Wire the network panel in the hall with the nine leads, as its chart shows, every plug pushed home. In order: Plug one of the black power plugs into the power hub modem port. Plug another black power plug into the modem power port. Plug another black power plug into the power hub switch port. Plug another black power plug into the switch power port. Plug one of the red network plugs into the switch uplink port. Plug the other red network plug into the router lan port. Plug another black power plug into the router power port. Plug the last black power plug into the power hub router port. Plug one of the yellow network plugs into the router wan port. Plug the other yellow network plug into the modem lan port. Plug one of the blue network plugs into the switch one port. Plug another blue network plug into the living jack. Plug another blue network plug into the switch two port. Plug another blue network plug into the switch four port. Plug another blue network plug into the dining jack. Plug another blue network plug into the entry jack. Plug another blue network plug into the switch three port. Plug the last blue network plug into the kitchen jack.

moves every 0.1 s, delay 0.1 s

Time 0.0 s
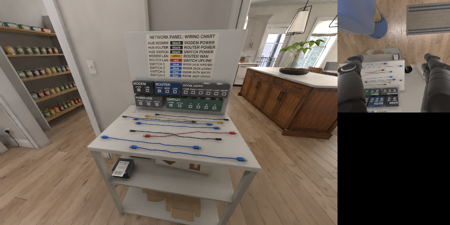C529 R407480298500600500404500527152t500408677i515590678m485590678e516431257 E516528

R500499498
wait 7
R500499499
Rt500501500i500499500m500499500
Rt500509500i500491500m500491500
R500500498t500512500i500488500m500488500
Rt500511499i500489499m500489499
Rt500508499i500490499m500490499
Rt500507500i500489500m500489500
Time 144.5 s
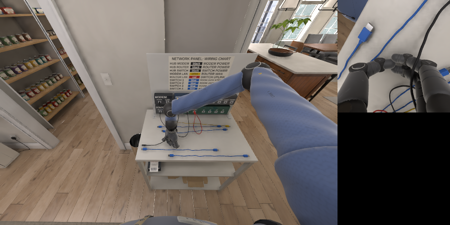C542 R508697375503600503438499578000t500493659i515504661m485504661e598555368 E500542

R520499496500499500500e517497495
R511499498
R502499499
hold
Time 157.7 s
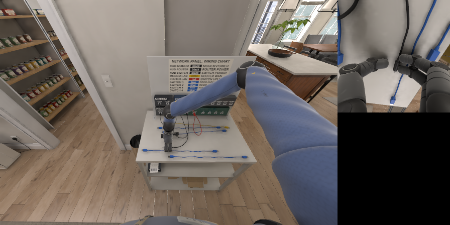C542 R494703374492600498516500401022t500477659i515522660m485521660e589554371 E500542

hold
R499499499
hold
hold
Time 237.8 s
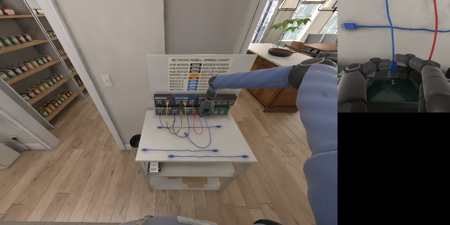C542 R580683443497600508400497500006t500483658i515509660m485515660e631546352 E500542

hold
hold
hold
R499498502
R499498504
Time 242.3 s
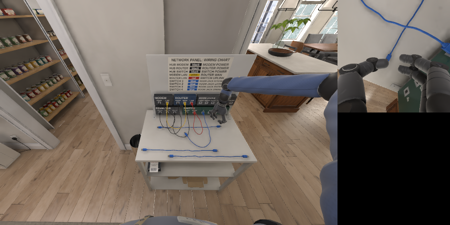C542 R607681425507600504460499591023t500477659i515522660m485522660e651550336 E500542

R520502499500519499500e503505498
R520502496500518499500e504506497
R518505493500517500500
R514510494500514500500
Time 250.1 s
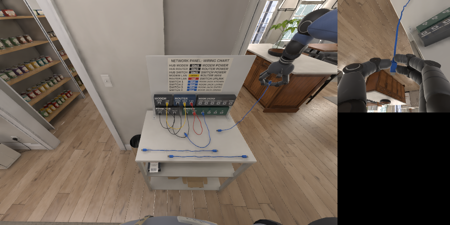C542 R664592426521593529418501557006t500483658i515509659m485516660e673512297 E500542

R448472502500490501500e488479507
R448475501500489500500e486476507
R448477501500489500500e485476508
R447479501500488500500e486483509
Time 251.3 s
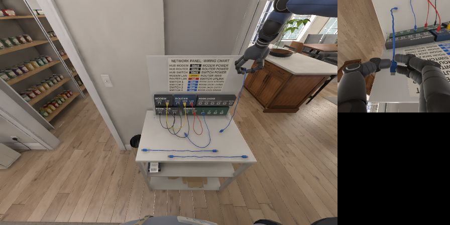C542 R620574429511593535404500527006t500483658i515509659m485516660e662495303 E500542

hold
R497498499
R497497499
hold
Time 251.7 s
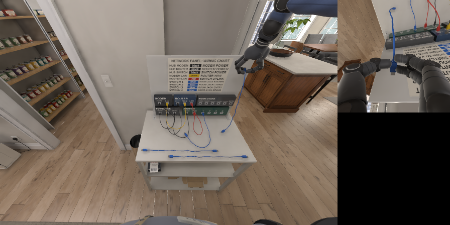C542 R619574429510593536404500527006t500483658i515509659m485516660e662495303 E500542

hold
hold
hold
hold
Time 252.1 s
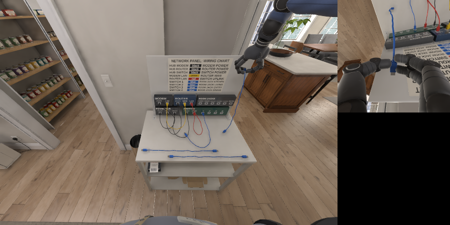C542 R619574429510593535404500527006t500483658i515509659m485516660e662495304 E500542

hold
hold
hold
hold
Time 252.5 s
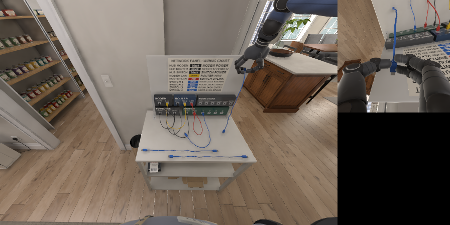C542 R619574429510593535404500527006t500483658i515509659m485516660e662495304 E500542

hold
hold
hold
hold
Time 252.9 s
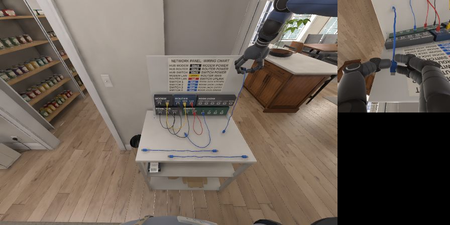C542 R619574429510593535404500527006t500483658i515509659m485516660e662495304 E500542

hold
hold
R499484497501498500500
R499470495501496500500e500492492
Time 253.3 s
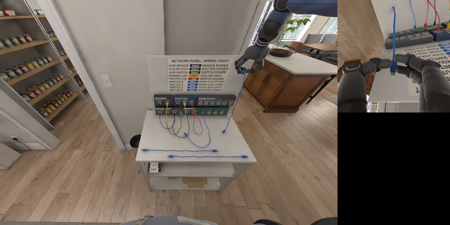C542 R619573428510593536404500527006t500483658i515509659m485516660e662495303 E500542

R498463492501495500500e496480487
R497465490500493500500e496480486
R495473488500489500500e502490487
R495485486500486500500
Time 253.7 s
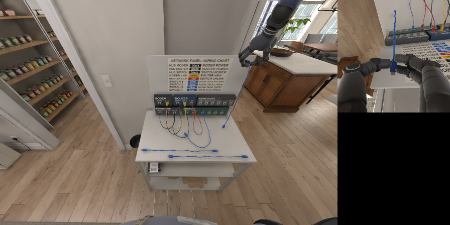C542 R619558426506592538402500517006t500483658i515509659m485516660e662487296 E500542

R496494484499484500500
R496498482499483500500
R494499479500482500500
R493498478500481500500
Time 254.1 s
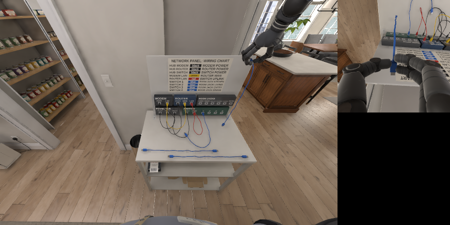C542 R617557419498593538400500493006t500483658i515509659m485516660e668491289 E500542

R493497477499481500500e513511484
R493498477499481500500e512510484
R494499477499481500500e513511484
R495500477500481501500e513513485
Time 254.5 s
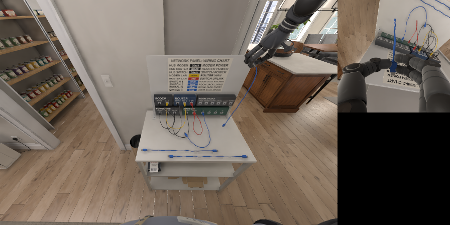C542 R614557410488593536406501465006t500483658i515509659m485516660e673495282 E500542

R495504479500483501500
R496510481499485500500
R496514484499488500500
R496516488499491500500
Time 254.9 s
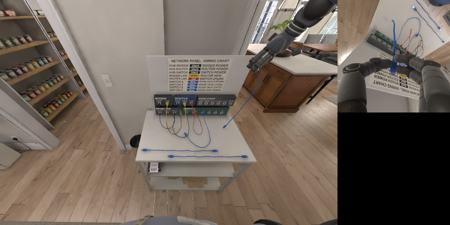C542 R613559402480593532416501445006t500483658i515509659m485516660e676499278 E500542

R497516491500494500500e509519498
R496517495500496500500e507517500
R490520502499500500500e500508508
R482521511498503499500
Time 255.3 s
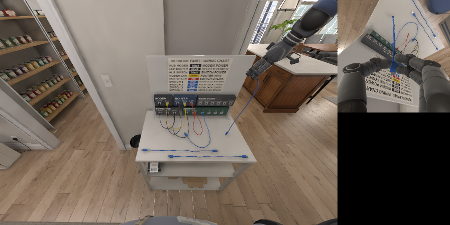C542 R612567399477593530422501437006t500483658i515509660m485516660e679505277 E500542

R475526516498505498500
R472532518498506498500
R472537517498507498500e486499530
R474538516498508498500e484499532
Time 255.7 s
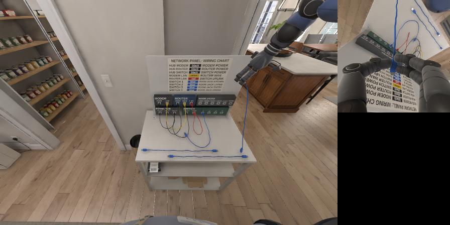C542 R603579405481594528419500442006t500483658i515509659m485516660e674503288 E500542

R475538514497508498500e484502533
R476540513497509499500e483505534
R477541512497510498500e482506534
R477542511497510498500e480508535
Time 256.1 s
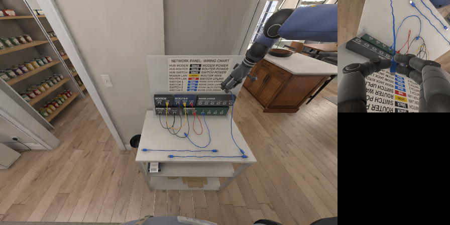C542 R591600413487596524411500454006t500483658i515509660m485516660e664503307 E500542

R477542511497510498500e479511536
R478542511497510499500e477512536
R479542512496511499500
R479543511496511499500
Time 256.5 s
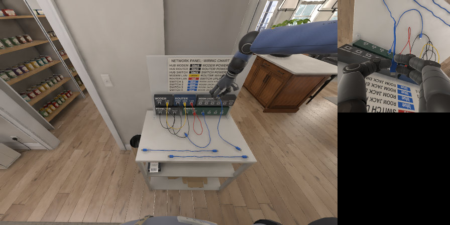C542 R582619418493598520405500468006t500483658i515509659m485516660e653506323 E500542

R479542512497512499500
R480542513497512500500e475520533
R482542515497513501500
R483541517497513501500
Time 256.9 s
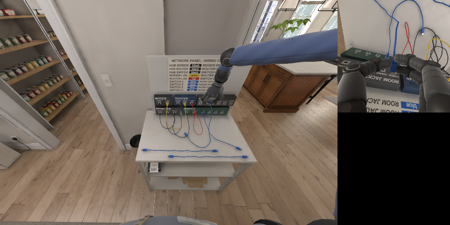C542 R574638424497599514401499486006t500483658i515509659m485516660e642515337 E500542

R486536519497511500500
R489530521498509500500
R493520520500506501500
R497510516e488510511
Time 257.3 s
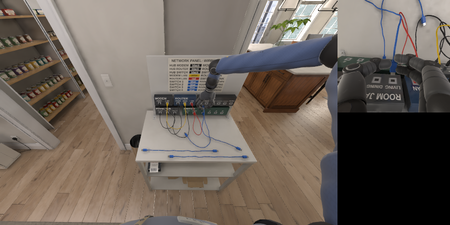C542 R569654433498600509400498501006t500483658i515509660m485516660e633524347 E500542

R499502508
R499498501501500500500
hold
R499498499
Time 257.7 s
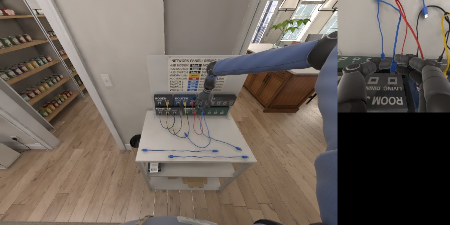C542 R569655436498599510400497503006t500483658i515509659m485516660e631524348 E500542

hold
hold
R500499499
R500499499
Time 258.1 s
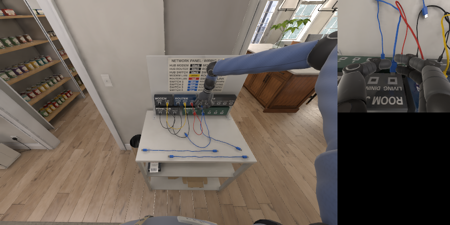C542 R569656437497599510400497503006t500483658i515509659m485516660e631525348 E500542

hold
R499498499
hold
hold
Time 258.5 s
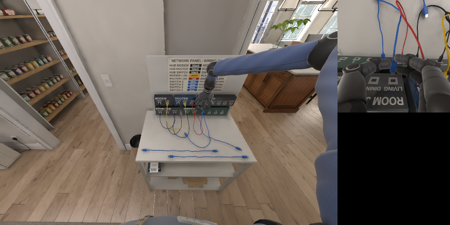C542 R569656437497599511400497503006t500483658i515509660m485516660e631525348 E500542

hold
R499498504499498499500t500516490i500487493m500486493e495507505
R498497509498497499500e492511508
R498497511t500515492i500488494m500487494e492512508
R499499509500499500500e495512506
